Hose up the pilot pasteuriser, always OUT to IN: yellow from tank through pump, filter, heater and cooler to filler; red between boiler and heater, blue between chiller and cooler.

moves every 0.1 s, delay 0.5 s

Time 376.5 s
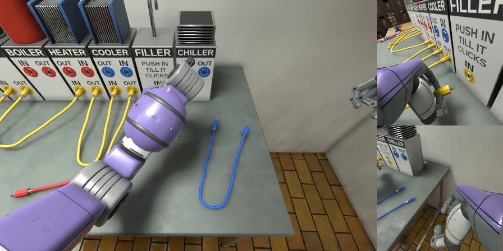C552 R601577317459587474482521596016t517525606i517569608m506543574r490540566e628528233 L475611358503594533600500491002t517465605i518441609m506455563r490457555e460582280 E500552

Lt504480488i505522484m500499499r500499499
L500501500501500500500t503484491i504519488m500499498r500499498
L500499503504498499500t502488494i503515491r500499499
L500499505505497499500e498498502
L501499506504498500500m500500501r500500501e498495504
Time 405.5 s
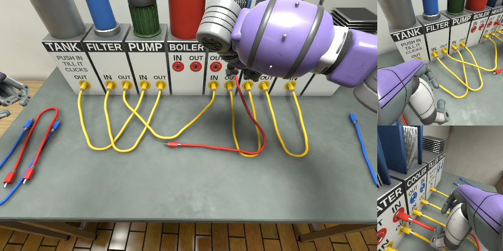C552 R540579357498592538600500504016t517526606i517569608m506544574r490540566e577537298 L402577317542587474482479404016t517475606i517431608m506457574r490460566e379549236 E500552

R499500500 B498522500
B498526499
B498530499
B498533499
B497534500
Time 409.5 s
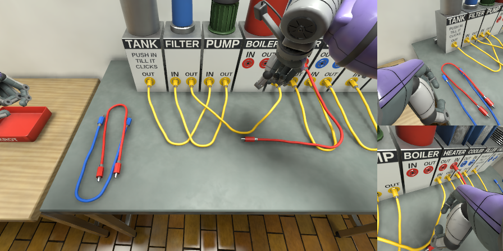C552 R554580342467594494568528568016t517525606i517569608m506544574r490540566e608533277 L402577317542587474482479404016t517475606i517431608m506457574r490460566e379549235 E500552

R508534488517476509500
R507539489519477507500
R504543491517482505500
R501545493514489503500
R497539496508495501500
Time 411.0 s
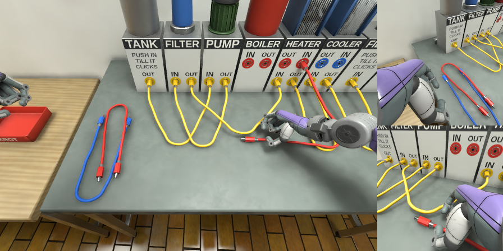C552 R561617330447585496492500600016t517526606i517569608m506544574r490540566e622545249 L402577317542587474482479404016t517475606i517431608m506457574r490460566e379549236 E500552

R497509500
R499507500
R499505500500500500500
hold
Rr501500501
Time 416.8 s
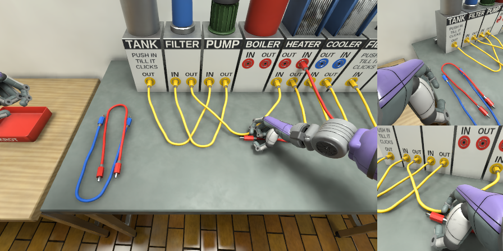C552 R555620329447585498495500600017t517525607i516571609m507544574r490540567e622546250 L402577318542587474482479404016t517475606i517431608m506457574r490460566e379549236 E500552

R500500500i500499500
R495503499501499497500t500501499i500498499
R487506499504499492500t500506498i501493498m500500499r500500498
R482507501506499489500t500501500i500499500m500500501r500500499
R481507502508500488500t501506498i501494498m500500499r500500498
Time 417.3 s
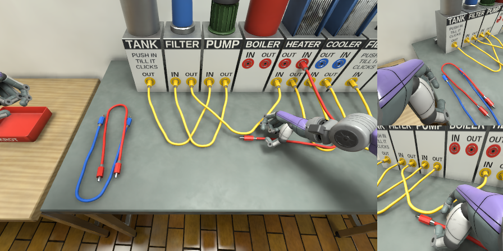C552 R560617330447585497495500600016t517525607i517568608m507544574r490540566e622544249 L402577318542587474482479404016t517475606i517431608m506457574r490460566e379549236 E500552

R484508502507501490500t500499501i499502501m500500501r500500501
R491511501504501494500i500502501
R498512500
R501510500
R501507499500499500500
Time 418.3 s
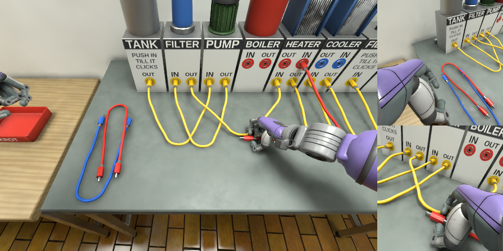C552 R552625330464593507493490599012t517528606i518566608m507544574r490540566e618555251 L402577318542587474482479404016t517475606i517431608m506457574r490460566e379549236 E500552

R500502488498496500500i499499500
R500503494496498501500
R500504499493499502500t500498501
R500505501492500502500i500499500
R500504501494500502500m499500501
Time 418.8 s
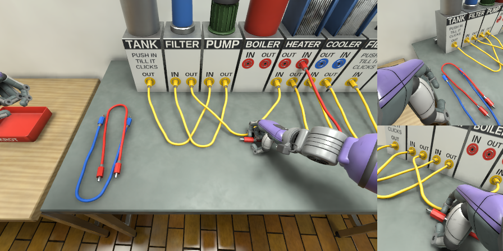C552 R552625327464593506488489599011t517529606i518567608m507544574r490540566e620553250 L402577318542587474482479404016t517475606i517431608m506457574r490460566e379549236 E500552

R500504500t499498502
R500504500
R500504500499500500500i500501500
hold
Rm500500502
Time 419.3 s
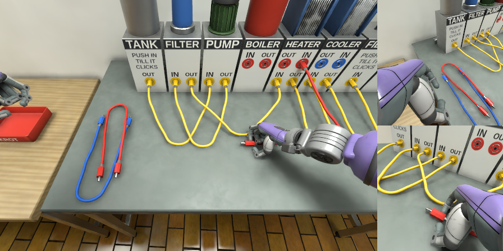C552 R552626325462592496485498599011t518528606i517566608m507543573r490540566e620550252 L402577318542587474482479404016t517475606i517431608m506457574r490460566e379549236 E500552

hold
Rt499504500i500495500
hold
Rt500504500i501495500m500501501
Rt500503500i500501500
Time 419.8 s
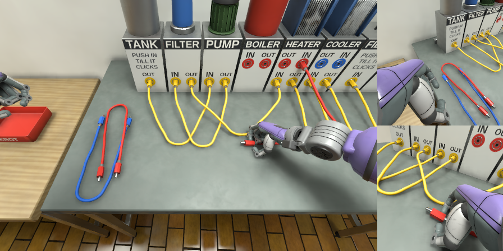C552 R552626325461592494485500599012t518528606i518566608m506543573r490540566e619550253 L402577318542587474482479404016t517475606i517431608m506457574r490460566e379549236 E500552

hold
Rt499502500
Rt500502499i501494498
Rt501513493i503485492m500500498r500500497
Rt503522487i505477486m500500497
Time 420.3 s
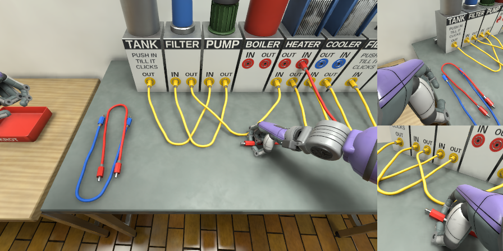C552 R552626326461592495485500599006t518531606i518562608m506543573r490540566e619550253 L402577318542587474482479404016t517475606i517431608m506457574r490460566e379549236 E500552

Rt503524485i505476484m500500497r500500497
Rt503524486i504477485m500500497r500500497
Rm500500497
Rm500500497r500500497
Rt503524485m500500497r500501497
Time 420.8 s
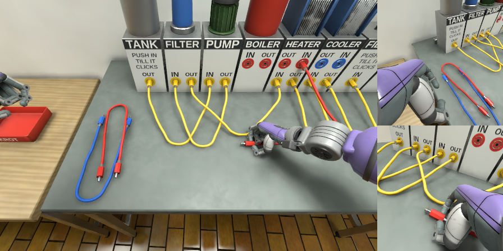C552 R552626325461592494485500599003t518534605i519560606m506544572r490540564e619550253 L402577318542587474482479404016t517475606i517431608m506457574r490460566e379549236 E500552

hold
R500499500i505476484m500500497r500501497
R501492501
R502483505500503500500t503523485i505476484m500501498r500501498
R504475509500507500500t502519488i504479487m500501498r500501498
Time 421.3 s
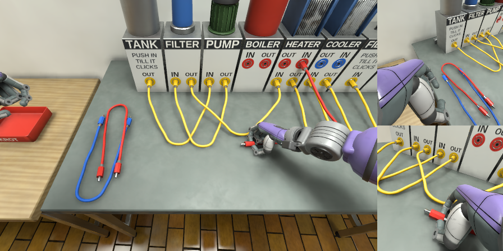C552 R552626325461592495485499599002t518535605i519560606m506544567r490541560e619550253 L402577318542587474482479404016t517475606i517431608m506457574r490460566e379549236 E500552

R506473513500513499500t501515492i503483491m501501497r500501498
R508472517499521499500t501511495i502486493r500501499
R509474519499526499500t501512494i502485492m500500499
R509476521500527499500t502515491i504482489m500500501
R509479521501527499500t503518489i504480487r500500501
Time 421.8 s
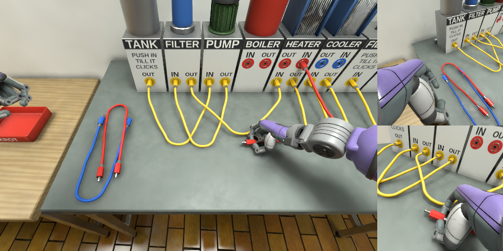C552 R553621326461592496488500599002t518536605i518560608m506545563r490542556e620548252 L402577318542587474482479404016t517475606i517431608m506457574r490460566e379549236 E500552

R509481521500528499500t504521488i501478485e490506519
R508483522499528499500t505523486i505476483m500500501e486506524
R508484523499528498500t505525484i506475481e483507528
R508485524499528498500
R508488524499528498500
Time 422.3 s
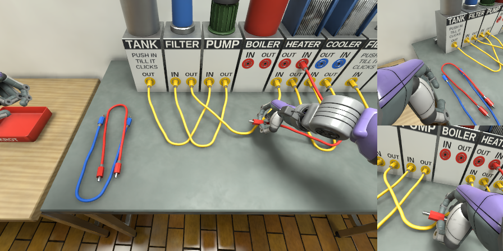C552 R557607337464593511530500595002t516535605i520560608m507545561r490543555e619549255 L402577318542587474482479404016t517475606i517431608m506457574r490460566e379549236 E500552

R508487526499528499500
R508489527499528499500
R508491529499528499500
R508492531499528499500e463497534
R507495532499525499500
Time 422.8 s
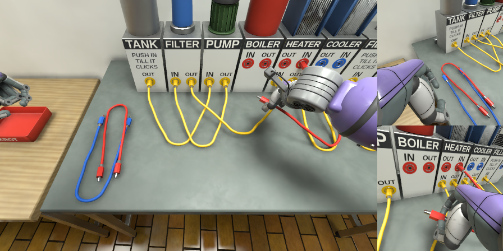C552 R562598349475593526573500568002t517536605i518560608m507545563r490543556e609553269 L402577317542587474482479404016t517475606i517431608m506457574r490460566e379549236 E500552

R506498533499521499500
R504502530499515499500
R503505526500508499500
R502505518
R501503509
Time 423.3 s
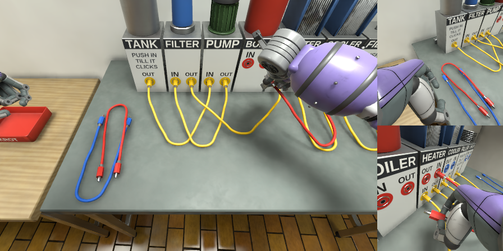C552 R567593366492594533597501522002t517536605i518560608m507545563r490543556e591553286 L402577318541587474482479404016t517475606i517431608m506457574r490460566e379549236 E500552

Rt505523486i506476483
Rt504519489i504479486m500500499r500500499
Rt504515492i504483489m500501498r500501498
Rt503511495i503487492r500501499
Rm499500500
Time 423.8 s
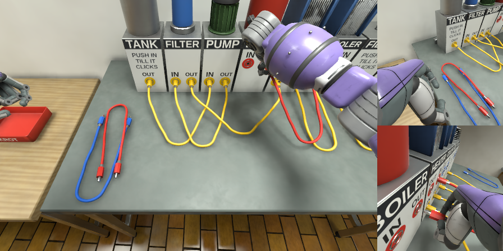C552 R569594378499595532600500504002t517536605i518560608m507545563r490543556e578551294 L402577317541587474482479404016t517475606i517431608m506457574r490460566e379549236 E500552

R500500502497503500500m500499501r500500501
R500500505494507500500
R499500506495506500500
R500501506499502500500t504512494i496486491m500500501
R500501505503499500500t504512495
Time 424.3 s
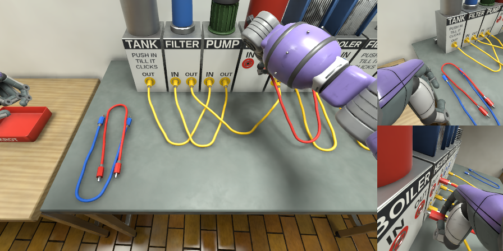C552 R569594379499594533600500504003t517535605i522560609m507546561r490544554e578552294 L402577318542587474482479404016t517475606i517431608m506457574r490460566e379549236 E500552

R500499506504497500500t505512494i496486491
R499498506503498500500t506515493i496484489
Rt507518490i498481487r500499501
Rt507521488i502479486
Rt506524485i505478485
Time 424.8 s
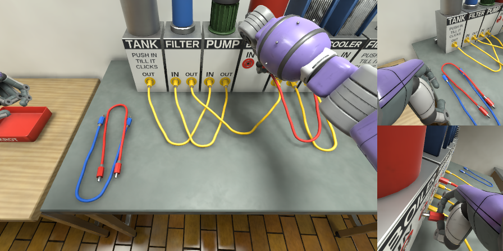C552 R570595381501596528600500497002t516535605i526559608m507545562r490544555e571549297 L402577318542587474482479404016t517475606i517431608m506457574r490460566e379549236 E500552

Rt505526482i505476482
Rt505526483
Rt504525484
R499501498498500500500t503524485
R500501496497501500500
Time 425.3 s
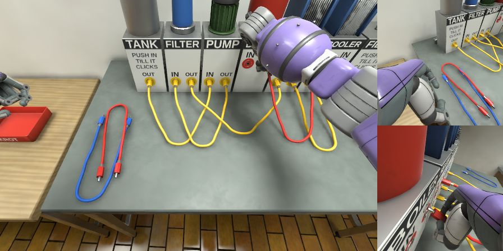C552 R569594382500595531600500499003t518535605i519559608m507545563r490543556e571550297 L402577318542587474482479404016t517475606i517431608m506457574r490460566e379549236 E500552

R500501495496502500500t502523486i505477483r500500499
R500500494496503500500t501519490i504480487m500500499r500501499
R499499496t501515493i503483490m500501498r500501498
Rt500511495i502487493
Rm500499500
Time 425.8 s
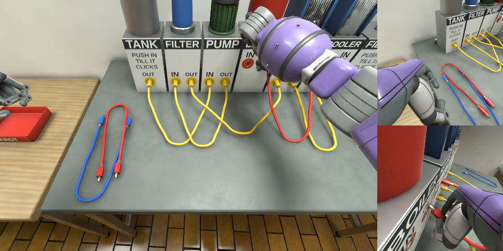C552 R569595382500595530600500499002t521536605i518560608m507545563r490543556e571549297 L402577318542587474482479404016t517475606i517431608m506457574r490460566e379549236 E500552

Rm500499501r500500501
hold
hold
hold
hold
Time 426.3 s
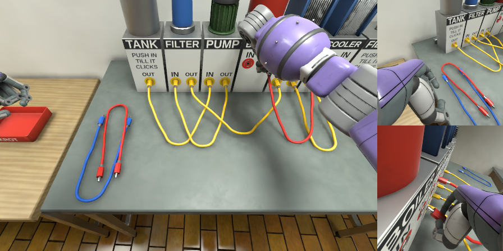C552 R569595380501596526600500496003t520535606i518560609m507546561r490544554e570549297 L402577318542587474482479404016t517475606i517431608m506457574r490460566e379549236 E500552

hold
hold
R501501501497495499500
R502502501494491499500
R503502501493489498500
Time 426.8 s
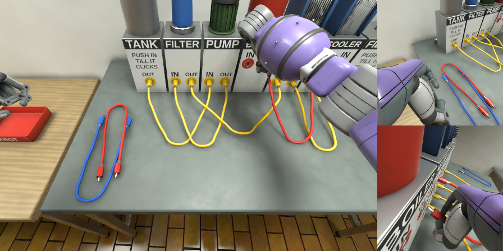C552 R569595380501596526600500496003t520534606i518560608m507545562r490544555e570549297 L402577318542587474482479404016t517475606i517431608m506457574r490460566e379549236 E500552

R503502501493489498500
R503502502493489499500
R503502502494490499500
R502501503498493499500
R500501504501496499500
R497498505503497500500
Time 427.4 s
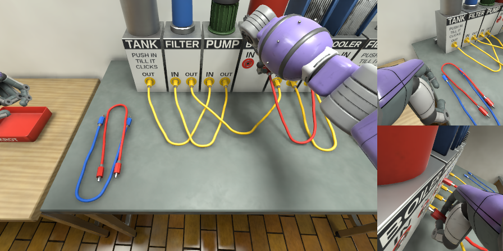C552 R570596380500599517599498512003t520534606i518560609m507545562r490544555e571548298 L402577318542587474482479404016t517475606i517431608m506457574r490460566e379549236 E500552

R495495504503497500500e505496499
R497495502503498500500
Rt500515493i503484490m500500501
R498498503t500517490i504482487
Rt501520489i504479485
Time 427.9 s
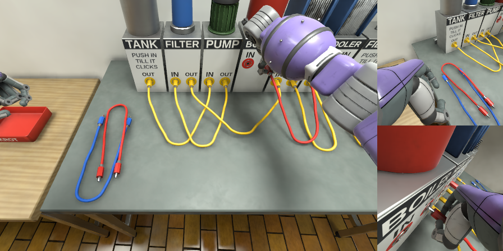C552 R570596382500599514597497524003t520535605i518560609m507545562r490544555e572548297 L402577317542587474482479404016t517475606i517431608m506457574r490460566e379549236 E500552

Rt503522487i504477483
R497498502t504524485i506475480
Rt504524484i506474479
R498499502499500500500
R501502500498501500500
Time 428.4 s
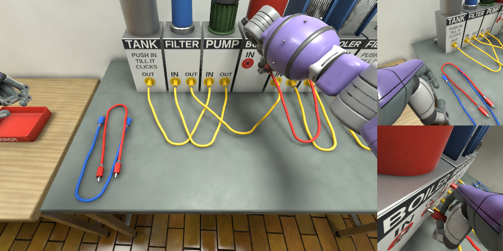C552 R570595382500599516597496525002t518535605i519560609m507545563r490544555e573547297 L402577318542587474482479404016t517475606i517431608m506457574r490460566e379549236 E500552

R502504498497502500500
R502503496497503500500t503523486
R500500495497503500500t502519489i505477483m500500499
Rt502515492i504481487m500501498r500500499
Rt501511495i503485490
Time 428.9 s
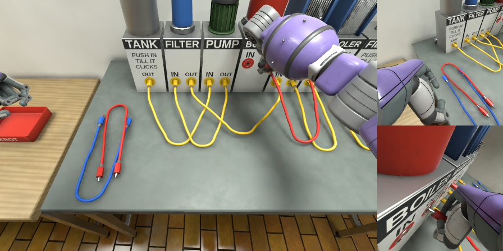C552 R570595382500599515597497524001t518536605i518560609m507545563r490544555e573547297 L402577318542587474482479404016t517475606i517431608m506457574r490460566e379549236 E500552

Rt501510496i503486491
Rm500499501
hold
hold
Rt501512494r500500501
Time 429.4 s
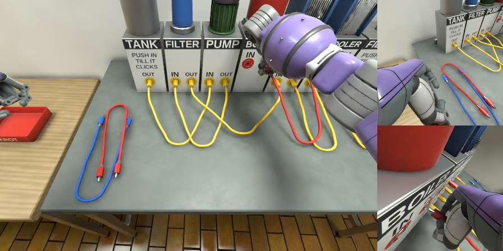C552 R571596380500599511598498521003t518535605i518560609m507546561r490544555e571547298 L402577317542587474482479404016t517475606i517431608m506457574r490460566e379549236 E500552

hold
hold
hold
R501500501503502501500
R501501503507504502500
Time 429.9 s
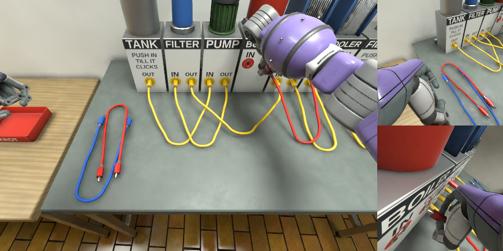C552 R571596380500599511598498521003t518534606i520559608m507545562r490544555e571547298 L402577317542587474482479404016t517475606i517431608m506457574r490460566e379549236 E500552

R501502504507502502500
R500501505505499501500
R497495504504498500500
R494491503503498500500
R495493502502498500500t503514494i501485491m500500501
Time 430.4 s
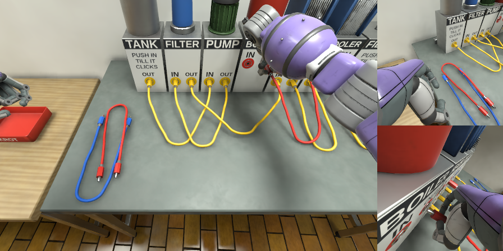C552 R571596381499599516598498518003t518534606i520559608m507545562r490544555e572548297 L402577317542587474482479404016t517475606i517431608m506457574r490460566e379549236 E500552

R496496503t504516492i502483489
Rt504514493i502486491
Rt504517491i504484490
Rt504521488i504480487
R503504500498501500500t504523486i505478485
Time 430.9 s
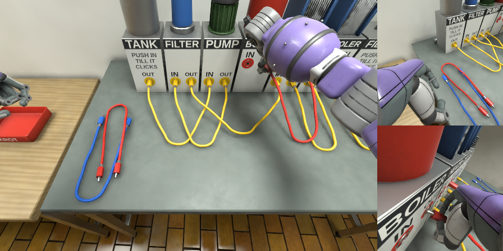C552 R569594383498597523598498521003t517534606i519559608m507545562r490544555e574548296 L402577318542587474482479404016t517475606i517431608m506457574r490460566e379549236 E500552

R506508499497503500500t505525484i506477483
R505506497496503500500
R501502495496503500500t504521488i504480487m500500499r500500499
R500499496t503516492i504484490m500501498
Rt502512495i503487493
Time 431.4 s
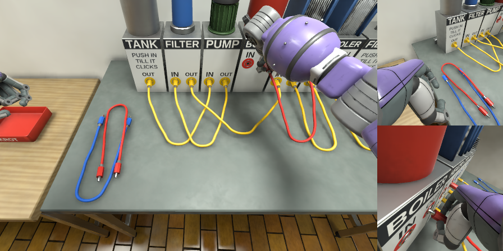C552 R570595383498598522598498521003t517535606i519559608m507545563r490544555e574548296 L402577318542587474482479404016t517475606i517431608m506457574r490460566e379549236 E500552

hold
Rt501512494m500499501r500500501
hold
Rt502513494i497487491
hold
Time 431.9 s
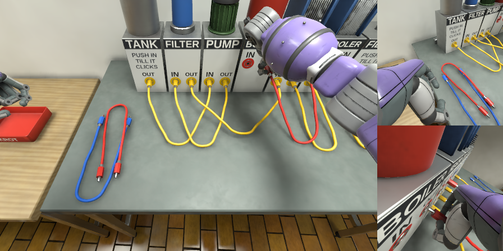C552 R571596381499598518599499517003t519534606i519560608m507546561r490544554e573548297 L402577317542587474482479404016t517475606i517431608m506457574r490460566e379549236 E500552

hold
R502503501503501502500
R503506501505503503500t504513493i496486491
R505508501506504503500
R504507501506503503500
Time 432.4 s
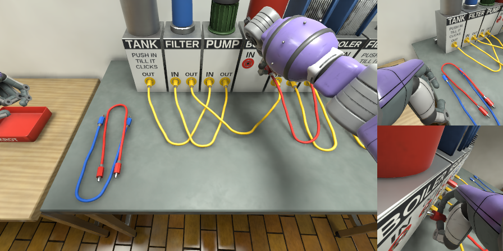C552 R571596381498598517599499517002t517535606i525559608m507545562r490544555e573548297 L402577317542587474482479404016t517475606i517431608m506457574r490460566e379549236 E500552

R503505503505501502500i501487492
R500500504504499501500i502488493
R494492503504497500500
R491486502504497500500t502514493i503487493
R493490501t502517491i503484490
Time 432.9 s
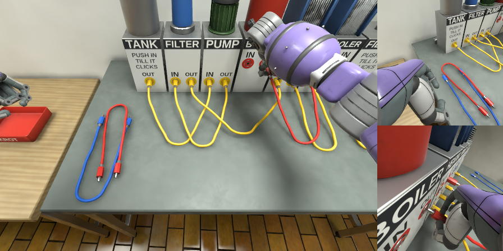C552 R572599382495597526599502512003t520534606i519559608m507545562r490544555e576551295 L402577317542587474482479404016t517475606i517431608m506457574r490460566e379549236 E500552

R497496501501499500500t502519489i502481487
Rt503522487i502479485
R501500500t503519489i503482488
Rt504521488i505480487
R501502500499501500500t504525484i505477483
